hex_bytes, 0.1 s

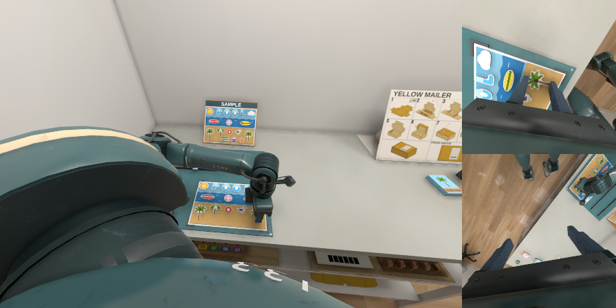R 328 43 124, 0 100 0, -71 0 71, 110. L 86 521 293, 0 100 0, 2 0 -100, 42. Base. Head 45 42. Camera 547, 0 67 74, 100 0 0

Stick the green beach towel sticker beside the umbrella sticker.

8008008008008008000007837897998008008009F6800800800800800
